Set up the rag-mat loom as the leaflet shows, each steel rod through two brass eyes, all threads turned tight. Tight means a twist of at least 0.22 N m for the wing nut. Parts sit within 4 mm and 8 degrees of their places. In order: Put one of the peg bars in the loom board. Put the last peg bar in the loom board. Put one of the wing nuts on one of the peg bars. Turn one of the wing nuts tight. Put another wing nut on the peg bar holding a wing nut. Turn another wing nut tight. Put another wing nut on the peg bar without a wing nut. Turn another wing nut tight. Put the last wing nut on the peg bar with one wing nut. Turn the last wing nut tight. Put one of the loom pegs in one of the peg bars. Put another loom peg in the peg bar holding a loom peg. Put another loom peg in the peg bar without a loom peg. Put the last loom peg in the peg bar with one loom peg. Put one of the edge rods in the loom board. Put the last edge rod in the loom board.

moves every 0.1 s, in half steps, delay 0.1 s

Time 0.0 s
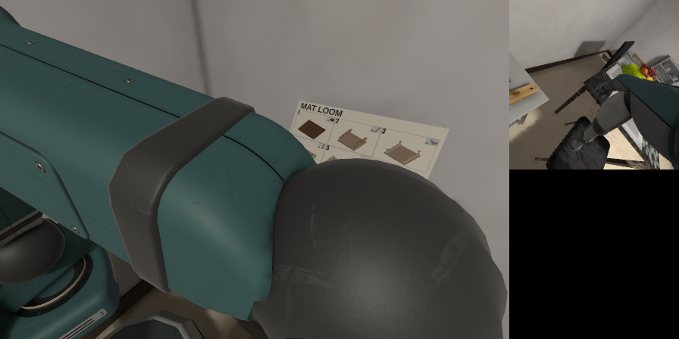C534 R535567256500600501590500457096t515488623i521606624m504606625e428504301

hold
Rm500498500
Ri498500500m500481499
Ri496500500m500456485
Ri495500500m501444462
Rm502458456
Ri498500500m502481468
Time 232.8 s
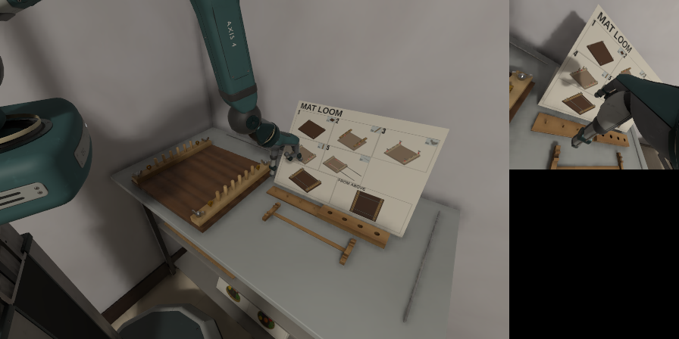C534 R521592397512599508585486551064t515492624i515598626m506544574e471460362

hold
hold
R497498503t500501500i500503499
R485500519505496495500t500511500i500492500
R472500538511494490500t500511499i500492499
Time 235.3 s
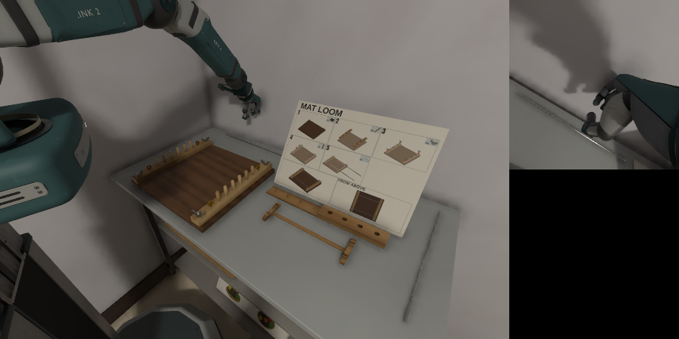C534 R493592493488599512566498575009t517529605i518562607m506544573e448491398

R501498504m500500501
R501498504500500500500i499504501
Ri499505501
hold
Ri499506501
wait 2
R503502505i499506500
R503512505e500516500
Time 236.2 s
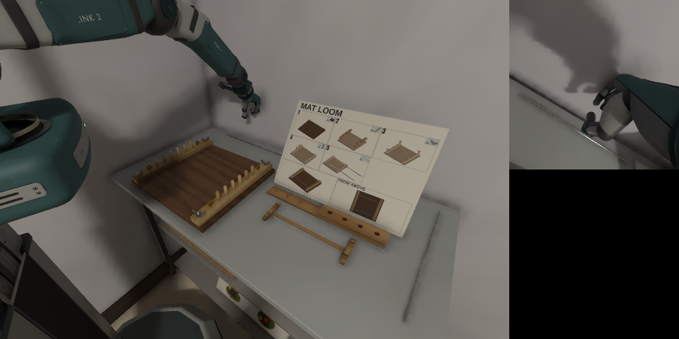C534 R492592493487598512566500575009t518529607i518563608m506543574e448493399

R503528505e500532500
R503546505i499506501e500548500
R503560505i499506501e500560502
R502554507e500558502
R500542506e500548502
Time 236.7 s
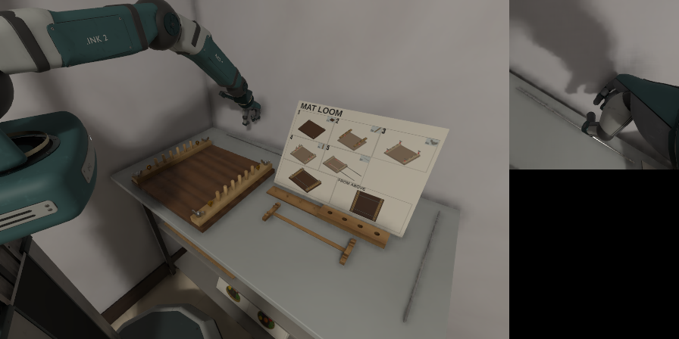C534 R493602493488598513566498575010t517529607i518565608m506543574e448500399

R500542506e500548502
R500548506e500554502
R502548509e500556502
R502540509e500550502
R500536508e500544502
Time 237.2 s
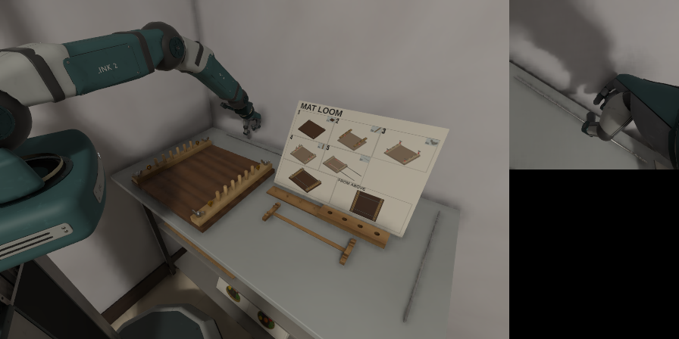C534 R493612493489598513566498575010t517529607i517565608m506543574e448511399

R500540508e500546502
R500540508e500548502
R500538508e498546500
R500530506e498540500
hold
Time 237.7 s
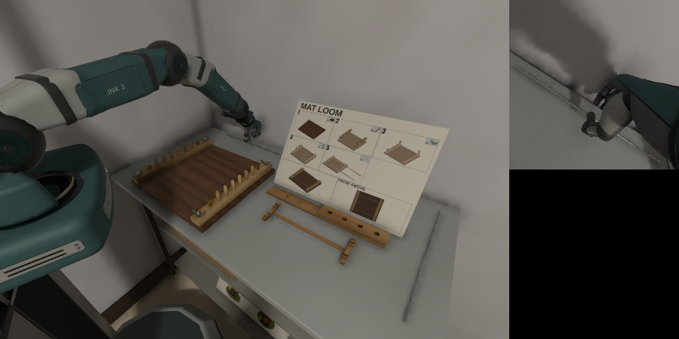C534 R493621493489598513566497575010t517529607i517565608m506543574e448520399

Ri499504501
hold
R500504508
hold
R500506508
R503518513495500505500
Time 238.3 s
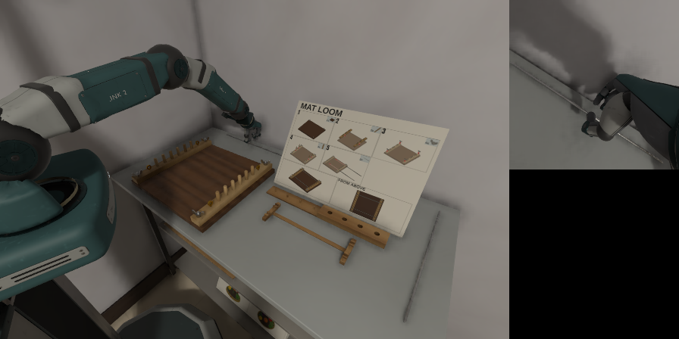C534 R493621493488598513566498575010t517529606i517564608m506543574e448522398

R504532517493500504500
R502542517
R502540515493500504500t500505500i500498501
R501528513i500496501
R501518511i500496501
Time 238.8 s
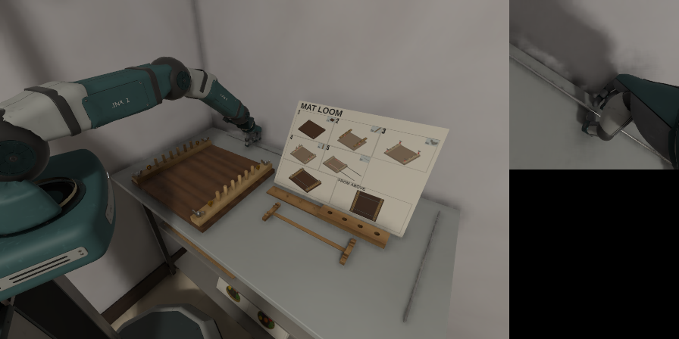C534 R493628494488599512566499575002t517532607i519556608m506543574e448530399

R498508508t500503500i500496500
Rt500503500i500497500
Rt500503500
Rt501501499i501498499
Rm500500498
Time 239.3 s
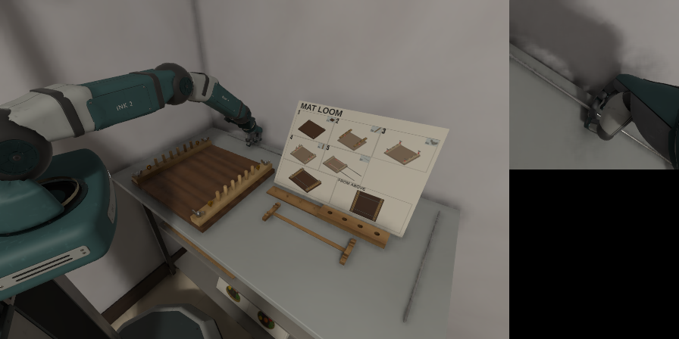C534 R494628495487599510566501575000t517536606i519552608m506543574e448531399

Rt501503499i501496498
Rm500500498
hold
Rt500505499i500496498m500500498
hold
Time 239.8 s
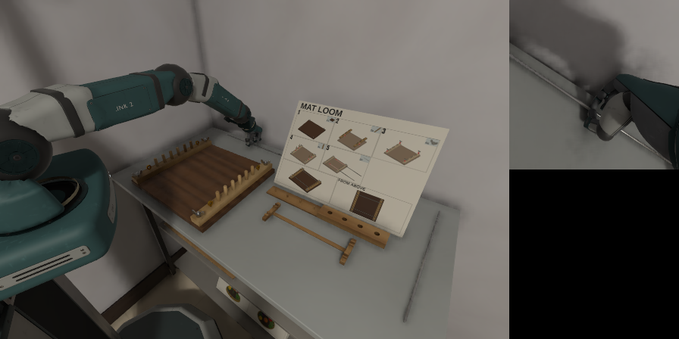C534 R493628495486599510566502575000t518535606i520551607m506543572e448532399

R498504500t501506498i501494497
R499496498e500492500
R500480498t501507497i502493496m500500499e500476500
R500460498t501508496i502492494e500460500
R500452498e500454500
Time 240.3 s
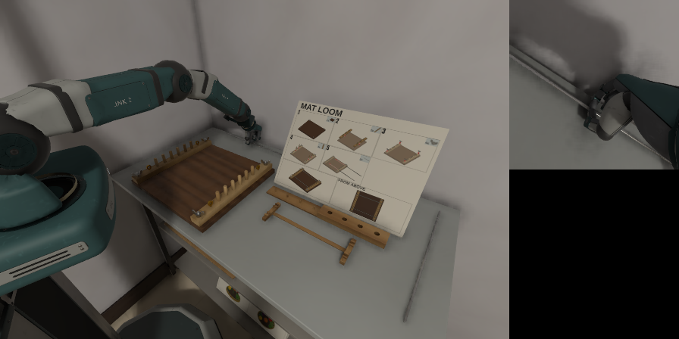C534 R493626496486599510566502575000t518536606i523551609m506543570e448530399

R500458500t501510495i499491493m500500499e500458502
R500476500e501474502
R500490500
Rt502510495i503490493m500500499
hold
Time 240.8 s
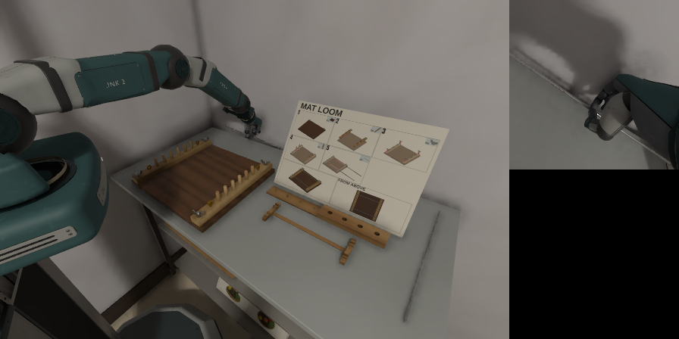C534 R493619495486599510566502575000t517536606i519551608m506543569e448522399

Rt502511495i503489492
hold
R500486498t502512494i503488491m500501499
R499462498500502502500
R494432492t502513493i503487490
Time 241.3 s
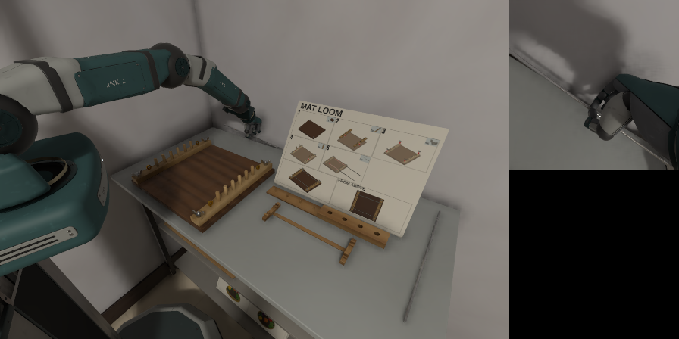C534 R493615495486598510566502575000t517536606i519551608m506544568e448518399

R482410481497502503500
R466410465497502505500t502514492i503486489m500500499
R444434443497500505500
R428462426497500505500t502515491i503485488
R421484418495498505500
